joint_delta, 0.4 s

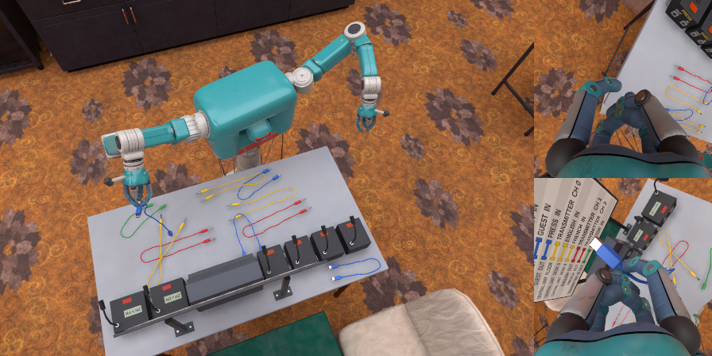R joints -23 112 75 88 -92 107 35, 345 -574 561, 56 -31 -77, -67 37 -64, 0, tips 0 16 97, 8 0 122, 0 -15 74, -6 0 120. L joints 82 118 -72 129 -71 63 6, 361 415 293, 38 -17 -91, 82 -38 42, 0, tips 0 -16 97, 12 0 123, 0 15 74, -12 0 123. Torso joints 499. Base. Camera 960 -478 1659, -39 25 -88, 51 86 1

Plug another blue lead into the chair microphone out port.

R732396324578530448375500t500507489i486500492m500498505r513500491 L499499500500499500501500t500492487i500500500m500501504r500500500 B500500500
